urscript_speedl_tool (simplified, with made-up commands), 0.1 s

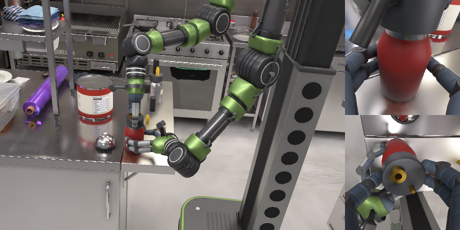R -80 520 918, -1 99 13, -12 -13 98, 51, tips 0 -34 145, 12 33 146, -12 34 146. L -75 595 916, -86 17 48, 49 0 87, 57, tips 0 38 145, 12 -37 146, -12 -37 146. Base. Camera 652, 4 48 88, 100 -9 0

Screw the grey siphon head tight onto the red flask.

right: speedl(in_tool([0.005, 0.003, -0.008, 0.01, -0.19, 1.49]), a=5)
right: rq_move(182)
right: set_thumb([0.000, -0.114, 0.046])
right: set_index([0.000, 0.086, 0.028])
right: set_middle([0.000, 0.087, 0.029])
left: speedl(in_tool([0.000, 0.000, 0.000, 0.00, 0.00, 0.00]), a=5)
left: rq_move(168)
left: set_thumb([0.000, 0.000, 0.000])
left: set_index([0.000, 0.000, 0.000])
left: set_middle([0.000, 0.000, 0.000])
set_base([0.000, 0.000, 0.00])
